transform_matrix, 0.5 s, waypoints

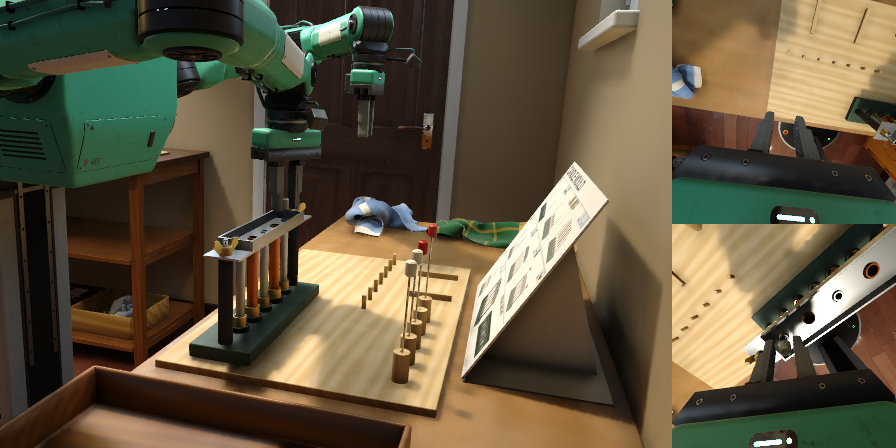R 428 18 190, 0 0 -100, -50 -87 0, 24. L 483 334 293, 0 0 -100, 1 -100 0, 27. Base. Camera 778 -922 387, -26 94 -22, 96 28 4
right matrix: 0.867 -0.498 0.001 0.428 -0.498 -0.867 -0.004 0.018 0.003 0.003 -1.000 0.190; gripper: 0.024
left matrix: 1.000 0.006 0.001 0.483 0.006 -1.000 -0.004 0.334 0.001 0.004 -1.000 0.293; gripper: 0.027
base: 0.000 0.000 0.000

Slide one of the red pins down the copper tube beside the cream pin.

right matrix: 0.899 -0.439 0.001 0.460 -0.439 -0.899 0.001 0.021 0.001 -0.001 -1.000 0.246; gripper: 0.028
left matrix: 1.000 0.006 0.001 0.482 0.006 -1.000 -0.004 0.334 0.001 0.004 -1.000 0.293
